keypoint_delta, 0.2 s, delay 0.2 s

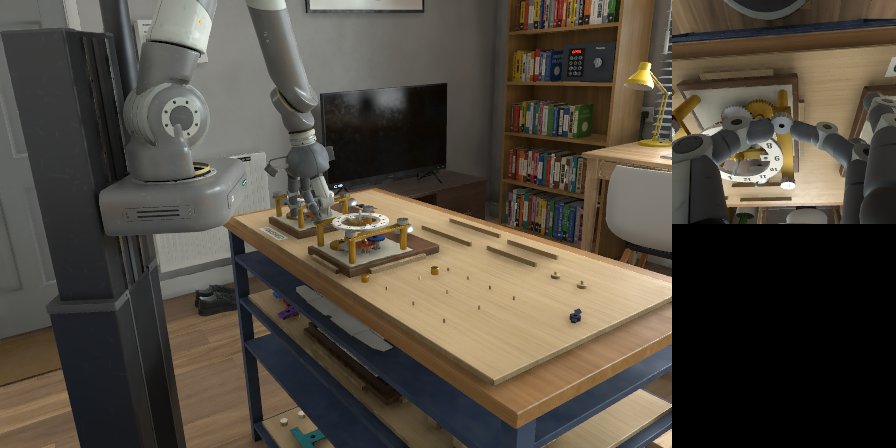R -58 349 1201, 13 99 6, -41 0 91, 16, tips 0 -23 159, 30 95 177, 0 17 160, -30 95 176. Base. Camera 461, -1 30 95, 100 5 0

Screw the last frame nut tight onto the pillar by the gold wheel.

R501501512481500489521500465t500517490i500501499m500473482r500500500 B500500500
